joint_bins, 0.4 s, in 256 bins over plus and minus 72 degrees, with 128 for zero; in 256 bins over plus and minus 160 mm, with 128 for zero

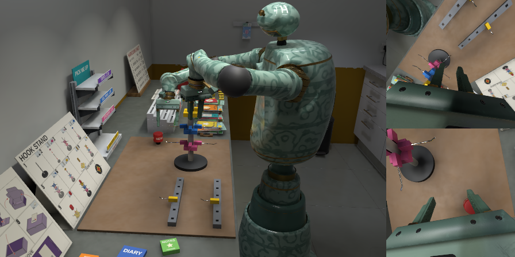R joints 81 35 -87 80 -103 76 -72, 540 -124 933, 0 43 -90, 100 1 0, 77. L joints 115 51 -99 125 131 -98 45, 392 180 1094, 6 -9 -99, 85 52 0, 30. Torso joints 358. Base. Camera 327 1412 1549, 5 -92 -38, -100 -6 0

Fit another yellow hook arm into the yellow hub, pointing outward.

128 128 128 128 128 128 128 177 121 146 109 133 114 127 158 69 128 128 128 128
